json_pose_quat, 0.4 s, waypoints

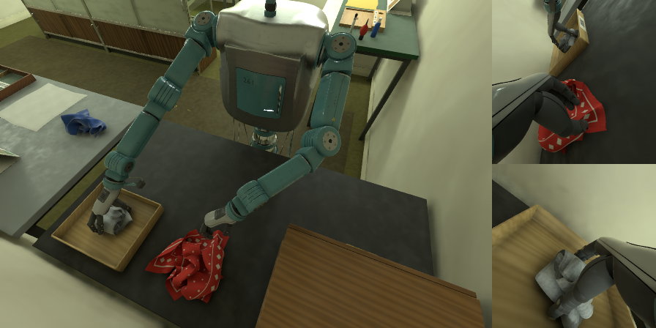R 733 -323 28, 17 0 -98, 96 -21 17, 96, tips 15 -11 123, 21 104 125, 4 105 126. L 643 53 56, 23 6 -97, -43 90 -5, 32, tips 15 -24 124, 21 -70 125, 4 -70 125. Base. Camera 841 238 781, -55 -23 -80, -38 92 0
{"right": {"position": [0.733, -0.323, 0.028], "rotation": [0.056, 0.774, 0.628, 0.067], "gripper": 0.096, "thumb": [0.015, -0.011, 0.123], "index": [0.021, 0.104, 0.125], "middle": [0.004, 0.105, 0.126]}, "left": {"position": [0.643, 0.053, 0.056], "rotation": [0.119, -0.224, 0.967, 0.002], "gripper": 0.032, "thumb": [0.015, -0.024, 0.124], "index": [0.021, -0.070, 0.125], "middle": [0.004, -0.070, 0.125]}, "base": [0.000, 0.000, 0.000]}

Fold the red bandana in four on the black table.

{"right": {"position": [0.734, -0.324, 0.033], "thumb": [0.015, -0.012, 0.123], "index": [0.021, 0.106, 0.125], "middle": [0.004, 0.107, 0.125]}, "left": {"position": [0.643, 0.053, 0.054], "thumb": [0.015, -0.023, 0.124]}}
